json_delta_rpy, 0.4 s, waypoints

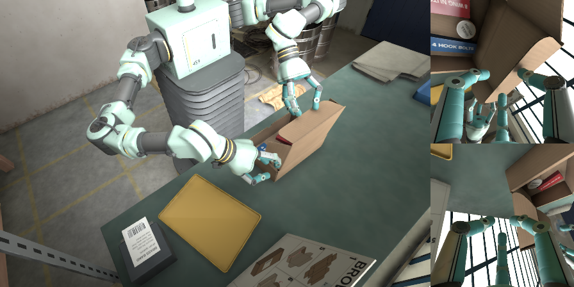R 626 -153 954, 35 64 -69, -38 77 52, 30, tips 0 -23 147, 20 12 147, -20 12 147. L 564 39 1005, 67 -23 -71, 50 84 20, 56, tips 0 39 147, 30 -17 146, -30 -17 147. Base. Camera 838 -431 1503, -54 31 -78, 59 80 -10

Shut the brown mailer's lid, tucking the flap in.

{"right": {"position": {"x": -0.6, "y": -0.8, "z": 0.4}, "rotation": {"roll": 0.1, "pitch": -0.1, "yaw": 0.0}, "thumb": {"thumb_x": 0.0, "thumb_y": 0.2, "thumb_z": 0.2}, "index": {"index_x": 0.2, "index_y": 0.2, "index_z": 0.1}, "middle": {"middle_x": -0.3, "middle_y": -0.6, "middle_z": 0.1}}, "left": {"position": {"x": -47.0, "y": 52.3, "z": 24.8}, "rotation": {"roll": -6.6, "pitch": 12.5, "yaw": -0.5}, "grip": 0.23, "thumb": {"thumb_x": 0.0, "thumb_y": -13.3, "thumb_z": 0.2}, "index": {"index_x": -9.0, "index_y": 5.0, "index_z": 0.0}, "middle": {"middle_x": 10.4, "middle_y": 5.6, "middle_z": 0.1}}, "base": {"forward": 0.1, "left": 0.0, "turn_left": 0.0}}
